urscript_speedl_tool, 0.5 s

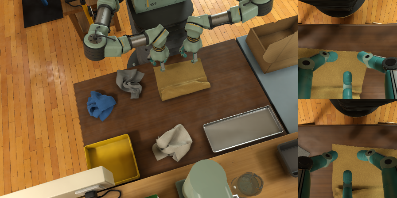R -23 1107 704, 0 100 0, 97 0 -25, 42, tips 0 -29 147, 25 14 147, -25 15 147. L 140 1106 747, 0 100 -1, 70 0 72, 42, tips 0 29 147, 25 -15 147, -25 -14 147. Base. Camera 1953, -7 91 42, 100 7 0

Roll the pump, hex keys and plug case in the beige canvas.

speedl(in_tool([0.006, 0.004, 0.018, 0.00, 0.00, 0.07]), a=5) # right
rq_move(179) # right
set_thumb([0.000, 0.000, 0.000]) # right
set_index([0.000, 0.000, 0.000]) # right
set_middle([0.000, 0.000, 0.000]) # right
speedl(in_tool([-0.006, 0.001, 0.018, 0.01, -0.01, 0.03]), a=5) # left
rq_move(179) # left
set_thumb([0.000, 0.000, 0.000]) # left
set_index([0.000, 0.000, 0.000]) # left
set_middle([0.000, 0.000, 0.000]) # left
set_base([0.000, 0.000, 0.000])
